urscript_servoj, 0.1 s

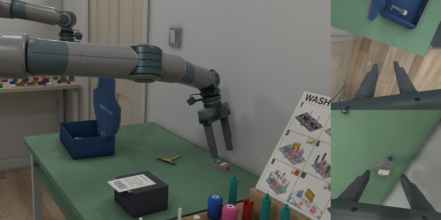R joints 89 40 -109 48 86 -72 -77, 772 -556 823, 9 -26 -96, 100 -2 9, 81. L joints 110 33 -110 91 107 -81 -29, 656 192 992, 0 0 -100, -99 -13 0, 40. Torso joints 658. Base. Camera -405 -1275 1298, 74 63 -24, 65 -76 4
servoj([1.5545, 0.7031, -1.9050, 0.8423, 1.5074, -1.2565, -1.3422]) # right
rq_move(93) # right
servoj([1.9285, 0.5680, -1.9219, 1.5827, 1.8697, -1.4196, -0.4988]) # left
rq_move(175) # left
set_torso([0.658])
set_base([0.000, 0.000, 0.0000])

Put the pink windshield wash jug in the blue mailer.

servoj([1.5552, 0.7013, -1.9044, 0.8456, 1.5065, -1.2579, -1.3368]) # right
set_base([0.000, 0.000, 0.0005])
